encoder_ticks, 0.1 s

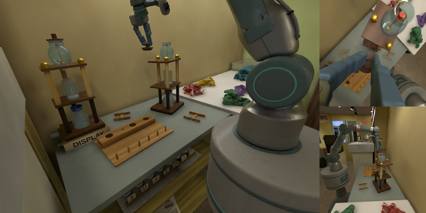R joints -25 25 72 -18 79 -111, 613 189 444, 19 -25 -95, -66 -75 6, 17. Torso joints 197. Base. Camera -227 411 453, 87 -27 -41, -32 -95 -6
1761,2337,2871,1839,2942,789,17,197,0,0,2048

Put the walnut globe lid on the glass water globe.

1820,2349,2799,1835,2976,757,8,197,0,0,2048
